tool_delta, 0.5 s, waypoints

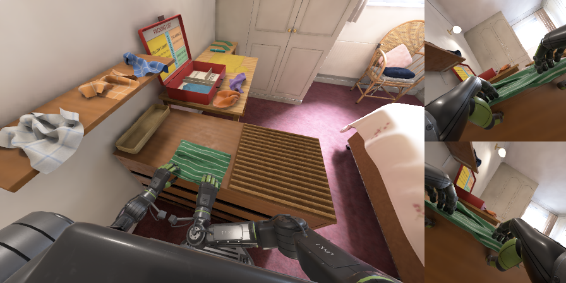R -32 632 279, 5 67 74, 20 -73 65, 38, tips 15 21 125, 21 73 125, 4 75 125, -13 74 122, -27 74 110. L -173 630 325, 40 67 62, -21 73 -65, 34, tips 15 -24 124, 21 -71 125, 4 -74 126, -13 -73 122, -28 -73 110. Base. Head 12 50. Camera 1314, 0 77 64, 100 0 0

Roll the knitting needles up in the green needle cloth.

R498502502508500502488t500507499i500496500m500497500r500499500l500497500 L500499499495500499492t500496500i500502500m500504499r500506499l501503500 B501500500 E499500
